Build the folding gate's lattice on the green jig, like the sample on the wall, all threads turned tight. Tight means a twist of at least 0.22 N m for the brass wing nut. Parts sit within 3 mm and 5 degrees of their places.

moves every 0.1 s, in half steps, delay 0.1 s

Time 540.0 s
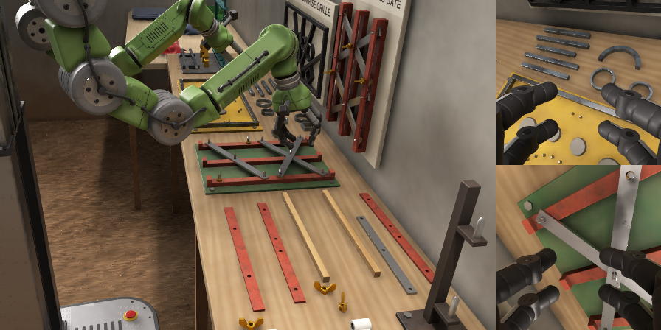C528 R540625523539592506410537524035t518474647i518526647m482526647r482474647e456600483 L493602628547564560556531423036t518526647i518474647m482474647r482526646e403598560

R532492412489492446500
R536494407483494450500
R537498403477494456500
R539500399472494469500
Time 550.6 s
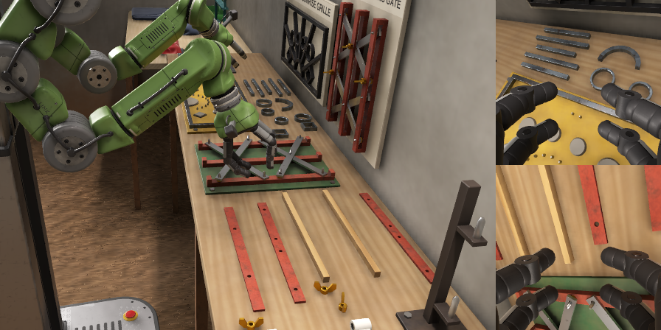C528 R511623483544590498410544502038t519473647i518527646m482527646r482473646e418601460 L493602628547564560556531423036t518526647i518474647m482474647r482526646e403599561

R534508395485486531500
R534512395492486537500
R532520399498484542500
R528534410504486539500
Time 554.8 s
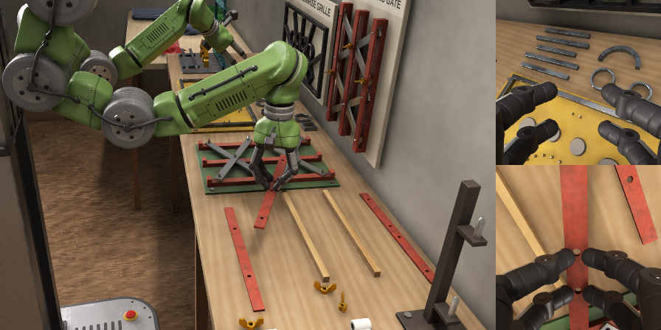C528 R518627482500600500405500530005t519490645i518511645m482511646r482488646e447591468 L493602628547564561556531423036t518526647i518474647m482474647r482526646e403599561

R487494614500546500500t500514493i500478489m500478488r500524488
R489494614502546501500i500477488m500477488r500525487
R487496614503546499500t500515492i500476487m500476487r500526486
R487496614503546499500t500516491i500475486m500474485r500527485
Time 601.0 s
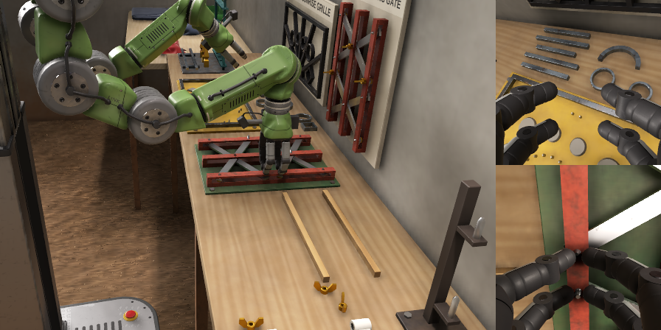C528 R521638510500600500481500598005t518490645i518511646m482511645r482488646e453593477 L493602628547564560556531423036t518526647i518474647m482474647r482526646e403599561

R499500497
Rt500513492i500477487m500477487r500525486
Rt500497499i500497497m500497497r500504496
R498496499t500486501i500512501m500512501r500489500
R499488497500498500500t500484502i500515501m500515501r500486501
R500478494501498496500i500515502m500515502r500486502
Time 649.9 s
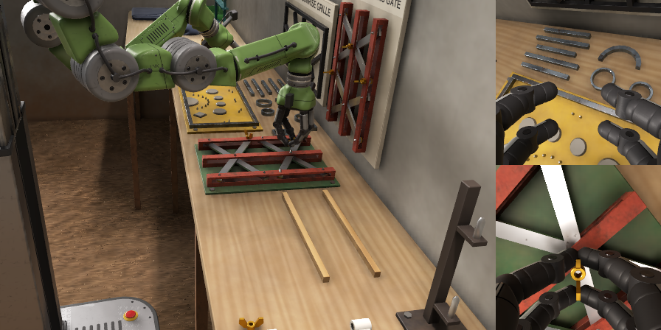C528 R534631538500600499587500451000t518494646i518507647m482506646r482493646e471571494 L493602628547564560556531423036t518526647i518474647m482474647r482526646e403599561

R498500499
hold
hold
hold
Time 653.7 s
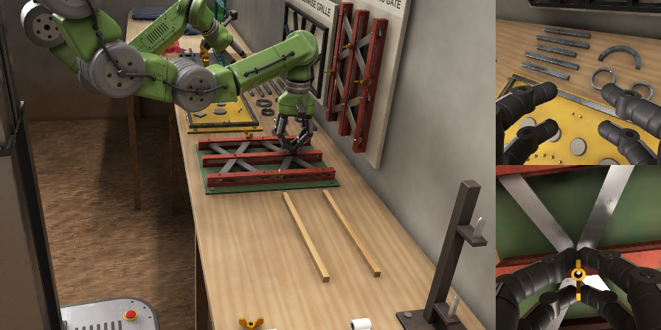C528 R534635538500600500400500500000t518494646i518507647m482506646r482493646e471583495 L493602628547564560556531423036t518526647i518474647m482474647r482526646e403599561

R499500497500618500500
R498500499500616500500
R498500499500618500500
R498500499500616500500
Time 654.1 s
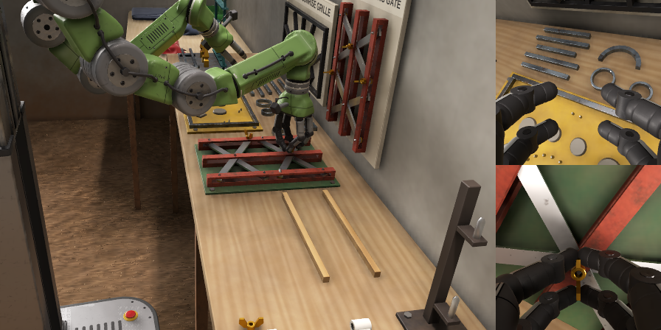C528 R534635538500600500433500574000t518494646i518507647m482506646r482493646e471585495 L493602628547564560556531423036t518526647i518474647m482474647r482526646e403599561

R501500498500618500500
R501500498500618500500r500532479
R501498498500618500500
R499498497501616498500
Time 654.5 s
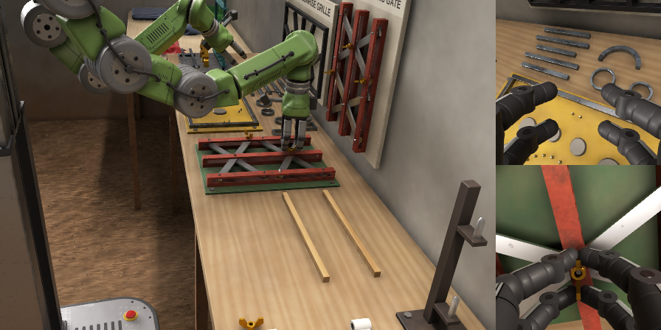C528 R534635538499600500509500600000t518494646i518507647m482506646r482493646e472586495 L493602628547564560556531423036t518526647i518474647m482474647r482526646e403599561

R501498498499616497500
R501498498499618497500
R501498498499618497500
R501498498499614497500
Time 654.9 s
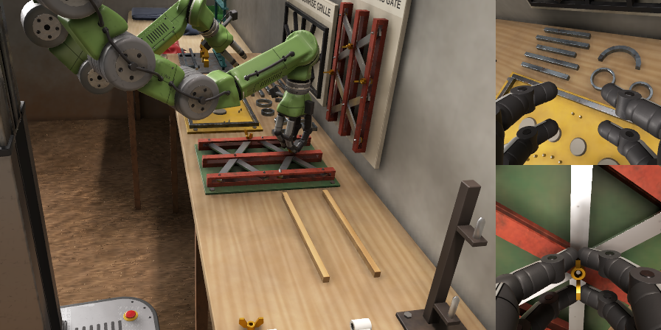C528 R534635539499600500579501561000t518494646i518507647m482506646r482493646e472587495 L493602628547564560556531423036t518526647i518474647m482474647r482526646e403599561

R501498498499600497500
R501498498498578499500
R501498498498544499500
R501498498498516499500
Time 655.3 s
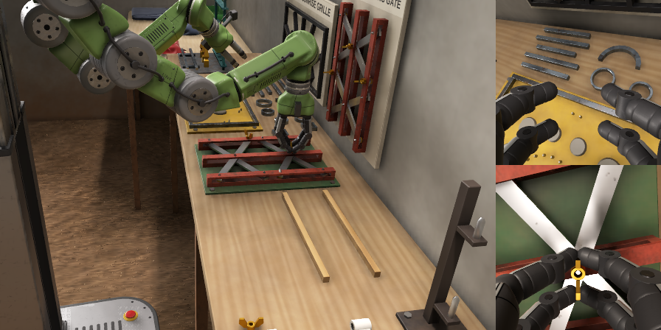C528 R534635539500600501600501491000t518494646i518506647m482506646r482493646e472588495 L493602628547564560556531423036t518526647i518474647m482474647r482526646e403599561

hold
hold
R501498498498496499500t500514493i500479489m500481490r500518491
R501498498498494499500t500499500i500499500m500499500r500501500
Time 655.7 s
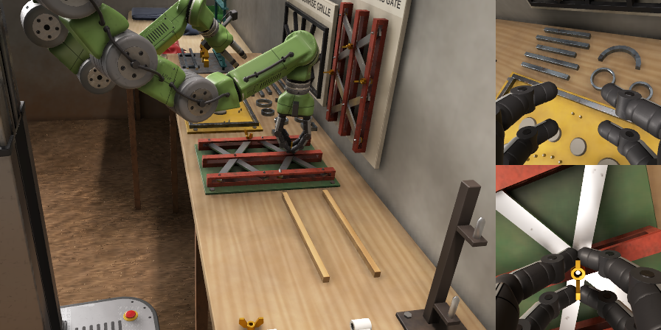C528 R534635539500600501599500488000t518494646i518506647m482506646r482493646e472589495 L493602628547564560556531423036t518526647i518474647m482474647r482526646e403599561

R499498497498492499500i500501500m500501500r500499500
R499498497497492501500t500499500i500501500m500502500r500499499
R497500497497488501500t500499500i500501500m500502500r500500499
R497500497500482500500t500498499i500502499m500503499r500499499
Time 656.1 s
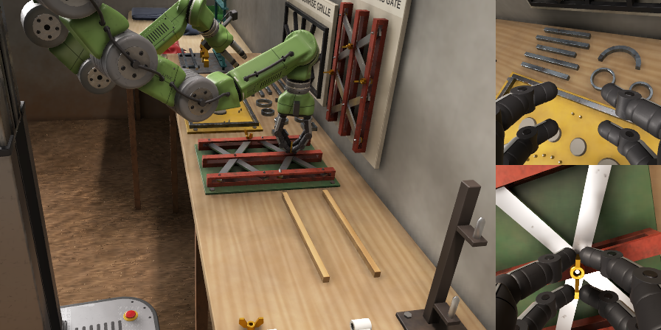C528 R535635538500600500600500494002t518491647i518509647m482508646r482489647e472588496 L493602628547564560556531423036t518526647i518474647m482474647r482526646e403599561

R497500497500462500500t500492499i500509499m500508500r500493499
R499498497500440500500t500487500i500516499m500514500r500486499
R499498497500416500500t500488500i500516499m500513501r500484499
R498498499500398500500i500508500r500492500
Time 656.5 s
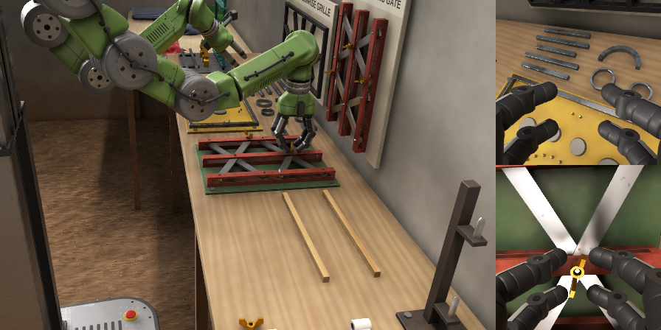C528 R534635538500600500594500533028t518479646i518523646m482520646r482477646e472588495 L493602628547564560556531423036t518526647i518474647m482474647r482526646e403599561

R497498497500388500500t500497500i500502500r500499500
R499498497500386500500m500502500r500502501
R499498497500386500500i500499500
R498500499500386500500
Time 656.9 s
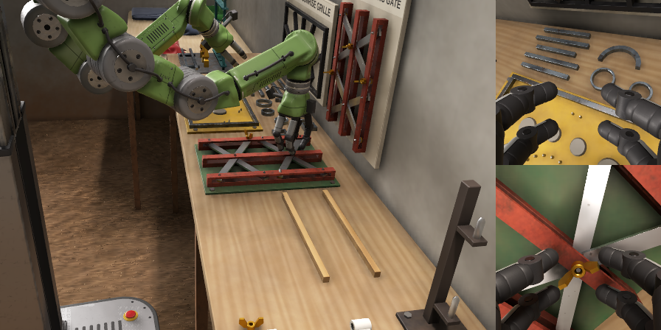C528 R535635538500600500551500586033t518476646i518525646m482523647r482475646e472587495 L493602628547564560556531423036t518526647i518474647m482474647r482526646e403599561

R498500499500386500500
R499498497500386500500
R497498497499386502500
R497498497500386500500
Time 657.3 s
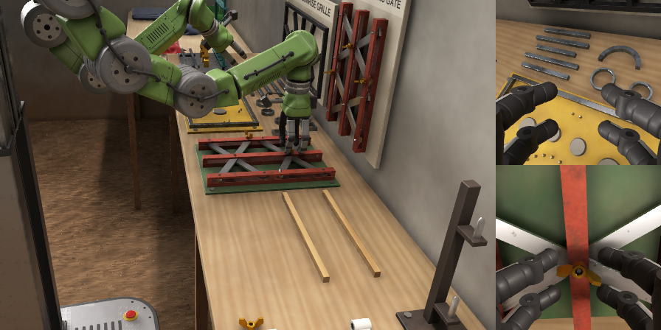C528 R534635538500600500464500593032t518476646i518524646m482524647r482476647e471586495 L493602628547564560556531423036t518526647i518474647m482474647r482526646e403599561

R498498499500386500500
R498498499500386500500
R498498499500386500500
R499498497500386500500
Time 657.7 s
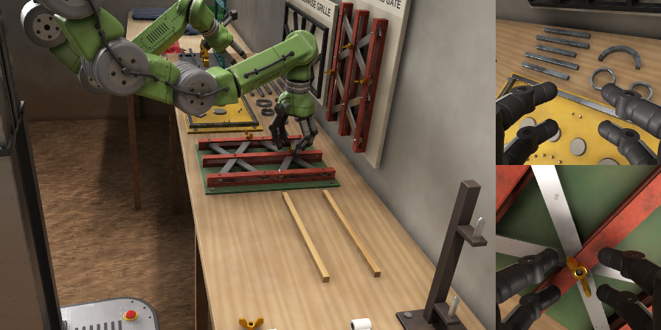C528 R534635538500600500412500548032t518476646i518524646m482524647r482476647e471584495 L493602628547564560556531423036t518526647i518474647m482474647r482526646e403599561

R499498497500386500500
R499500497500386500500
R499500497500386500500
R499498497500386500500
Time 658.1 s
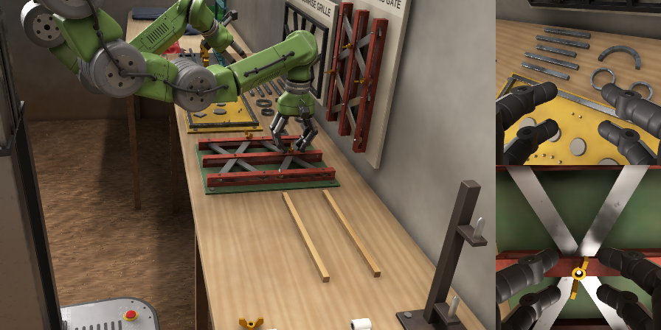C528 R534635538500600500408500460032t518476646i518524646m482524647r482476647e471582495 L493602628547564560556531423036t518526647i518474647m482474647r482526646e403599561

R497498497500386500500
R498498499500386500500
R498498499502386501500
R498498499502386501500
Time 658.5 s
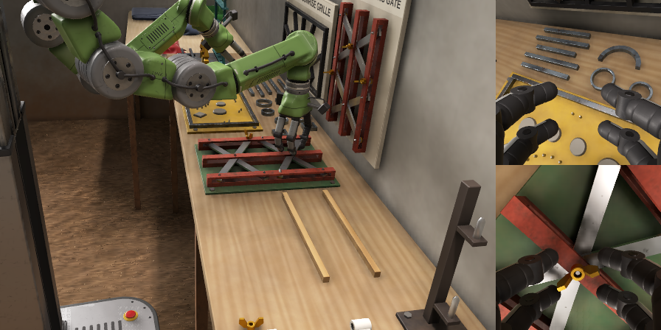C528 R534635538500600500465500406032t518476646i518524646m482524647r482476647e471580495 L493602628547564560556531423036t518526647i518474647m482474647r482526646e403599561

R499500497500386500500
R499498497500390500500
R499498497500404500500
R499498497500424500500
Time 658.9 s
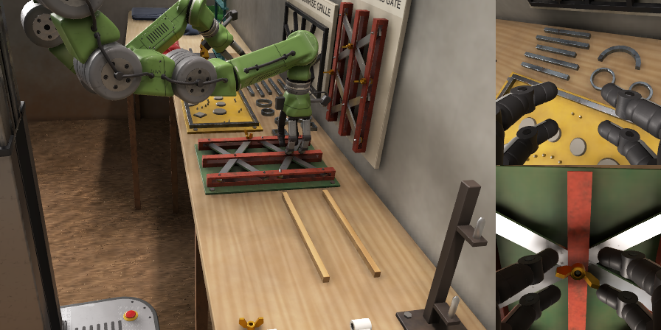C528 R534635538500600500539500408032t518476646i518524646m482524647r482476647e471577495 L493602628547564560556531423036t518526647i518474647m482474647r482526646e403599561

R498498499500456500500
hold
hold
R497498497500500500500
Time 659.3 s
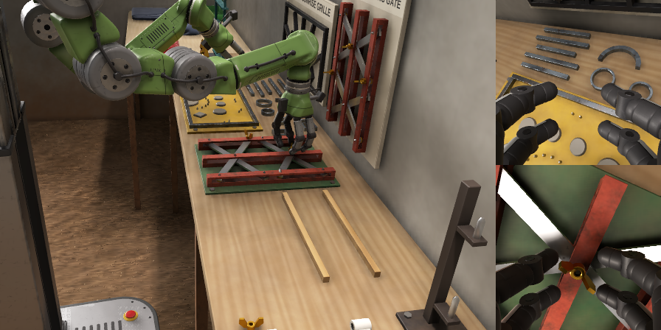C528 R534635538500600500556500417032t518476646i518524646m482524647r482476647e471576495 L493602628547564560556531423036t518526647i518474647m482474647r482526646e403599561

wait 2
R499500497500468500500t500502500i500498500m500497500r500503500
R499500497500436500500t500505500i500496500m500495500r500506500
R499498497500424500500i500496500m500495500
R498498499502428501500t500505500i500496500m500495500r500506500
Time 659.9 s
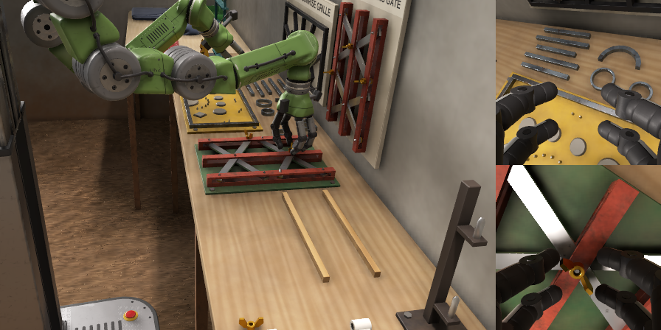C528 R534635538500600499577500436027t518479646i518522646m482521647r482479647e471575495 L493602628547564560556531423036t518526647i518474647m482474647r482526646e403599561

R498498499502444501500t500505500i500496500m500495500r500506500
R499498497500464500500t500505500i500496500m500495500r500506500
R497498497500482500500t500505500i500496500m500495500r500506500
Rt500505500i500496500m500495500r500506500
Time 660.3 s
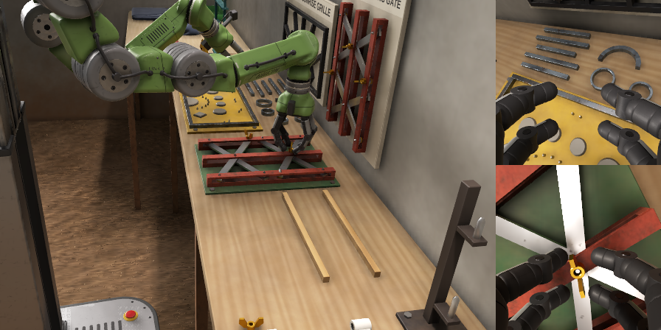C528 R534635538500600500594500465017t518485646i518518646m482516647r482485647e471574494 L493602628547564560556531423036t518526647i518474647m482474647r482526646e403599561

Rt500505500i500496500m500495500r500506500
R499498497500504500500t500499500i500496500m500495500r500506500
R499500497500516500500t500499500i500496501m500500499r500506500
R498500499500532500500i500496500
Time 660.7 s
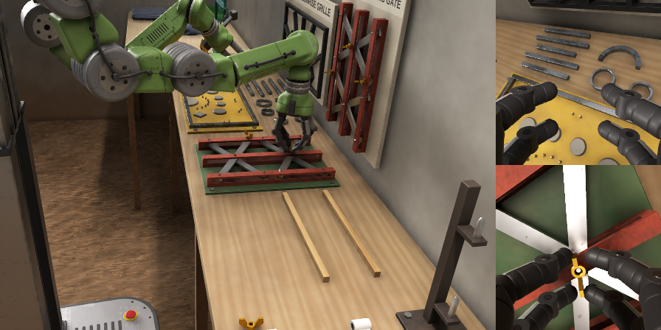C528 R534635538500600500595500467009t518488647i518513646m482512647r482492647e471574494 L493602628547564560556531423036t518526647i518474647m482474647r482526646e403599561

R498500499500554500500i500495500
R498498499501572498500i500494500m500499500
R499498497501590498500i500495500m500499500
R499498497500602500500t500506497i500494497m500493497r500508496
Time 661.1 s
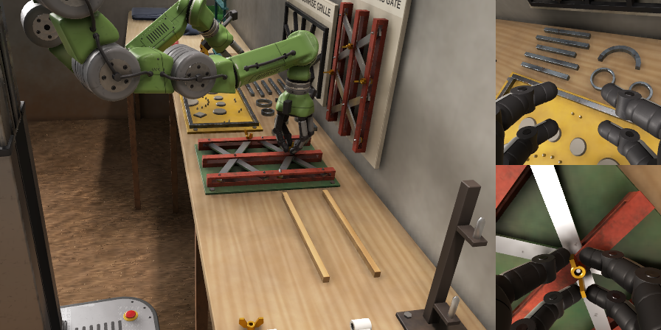C528 R534635538500600500573500431005t518486647i518507647m482514647r482496647e470576494 L493602628547564560556531423036t518526647i518474647m482474647r482526646e403599561

R499498497500608500500t500516493i500482489m500478490r500522488
R499500497500610500500t500525487i500471480m500467480r500533477
R499498497500610500500t500526485i500470478m500464477r500535474
R499496496500610500500i500470479m500465478
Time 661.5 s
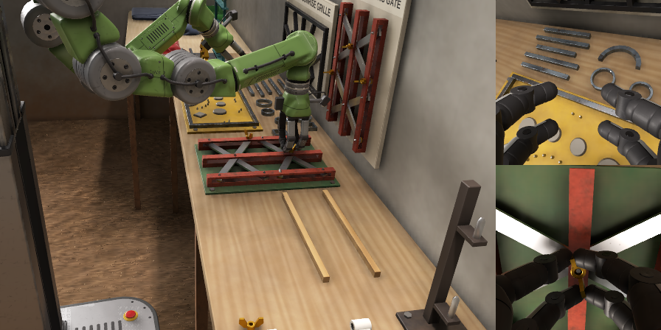C528 R534635538500600500505500400000t518489646i518503644m482511646r482498646e471579494 L493602628547564560556531423036t518526647i518474647m482474647r482526646e403599561

R499496496498610499500
R499496496498610499500t500524486
R499496496498610499500
R499496496501610498500
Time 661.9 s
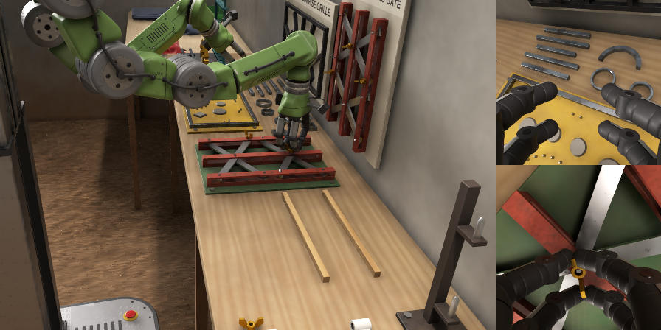C528 R534635539500600500442500419000t518490646i518503644m482511646r482498646e471581495 L493602629547564560556531423036t518526647i518474647m482474647r482526646e403599561

R499496496501612498500
R498496495500610500500
R498496495500610500500
R498496495500610500500
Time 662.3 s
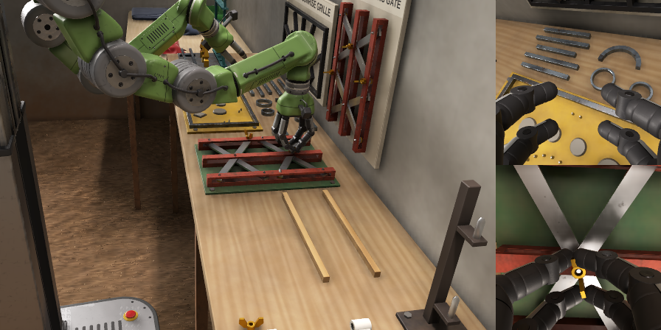C528 R534636539500600500401500483000t518490646i518503644m482511646r482498646e471583495 L493602628547564560556531423036t518526647i518474647m482474647r482526646e403599561

R498496495500610500500
R498496495500610500500
R496496494499612502500
R496496494499612502500
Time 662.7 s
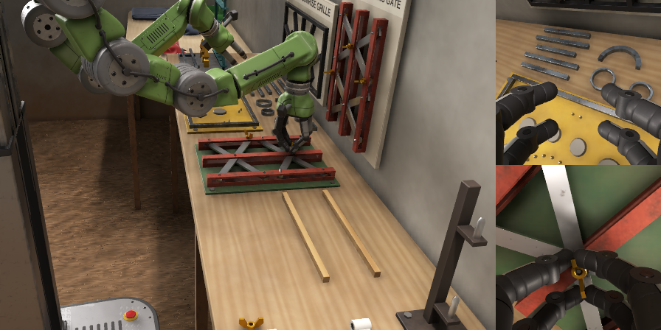C528 R534636539500600500418500557000t518490646i518503644m482511646r482498646e471585495 L493602628547564560556531423036t518526647i518474647m482474647r482526646e403599561

R495496496500610500500
R495496496500610500500
R495496496500610500500
R497496497500610500500
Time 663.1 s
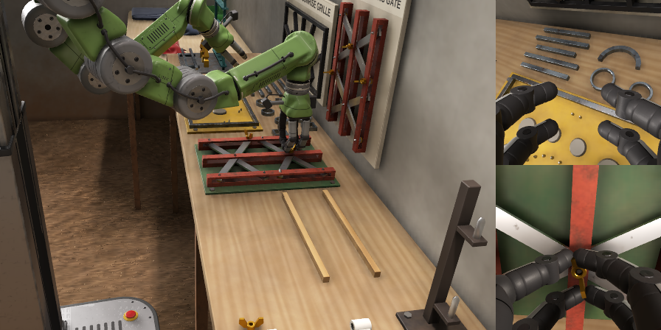C528 R534636538500600500481500598000t518490646i518503644m482511646r482498646e471587495 L494602628547564560556531423036t518526647i518474647m482474647r482526646e403599561

R497494497500610500500
R496494499500612500500
R496496499502610501500
R496494499502610501500
